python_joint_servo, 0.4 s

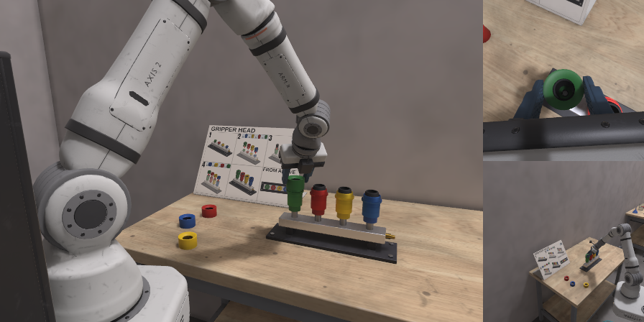R joints 48 28 111 60 37 71, 523 -335 175, 58 13 -80, 23 -97 1, 50. Torso joints 522. Camera -354 -274 432, 97 10 -23, 10 -100 -2
arm.servo_j([0.831, 0.491, 1.931, 1.040, 0.648, 1.244])
arm.gripper.move(0.050)
torso.move(0.522)

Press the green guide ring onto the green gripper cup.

arm.servo_j([0.829, 0.525, 1.935, 1.083, 0.627, 1.192])
arm.gripper.move(0.040)
